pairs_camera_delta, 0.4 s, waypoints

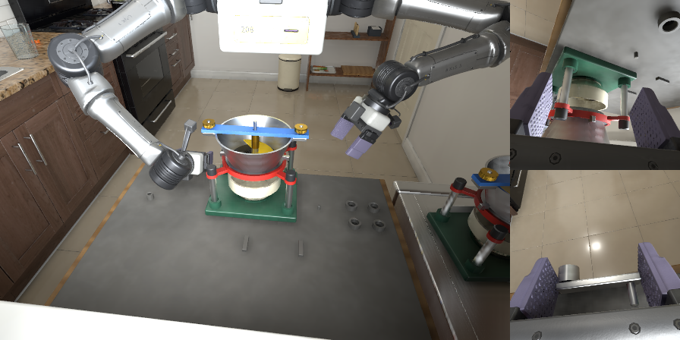R -174 -38 884, 14 -21 97, 99 10 -12, 80. L 226 -68 755, -49 75 45, 20 59 -78, 80. Base. Camera 549, 0 -79 -61

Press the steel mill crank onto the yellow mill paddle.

R: position x=+1 y=-59 z=-45 rotation rx=+2.3 ry=+3.5 rz=+26.1 grip=-10 | L: position x=+0 y=+0 z=+0 | base forward=+0 left=+0 turn_left=+0.0
